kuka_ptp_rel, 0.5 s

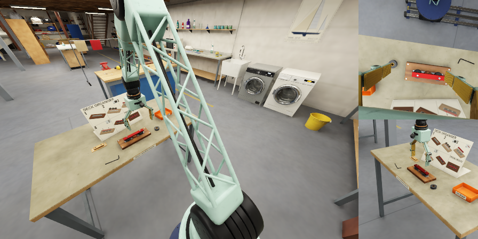R joints 8 38 104 0 39 -9, 782 -111 163, 0 0 -100, 0 100 0, 176. Torso joints 166. Base. Camera 44 151 769, 59 -53 -61, -67 -74 0

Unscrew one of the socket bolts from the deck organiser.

PTP_REL {A1 0.04, A2 0.01, A3 -0.02, A4 0.05, A5 0.01, A6 -0.08}
GRIP(176.0)
SET_base({forward 0.0, left -40.5, turn_left 0.02})
